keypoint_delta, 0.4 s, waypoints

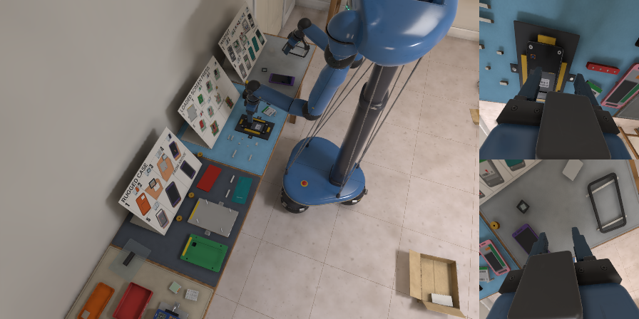R 243 1373 1611, -27 93 24, 65 -1 76, 50. L 14 1461 1183, -3 100 1, 37 0 93, 66. Base. Camera 1518, -3 85 52, 100 4 0

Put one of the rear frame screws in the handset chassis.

R500499501502501498501501499 L497502559486500445528501550 B500500500
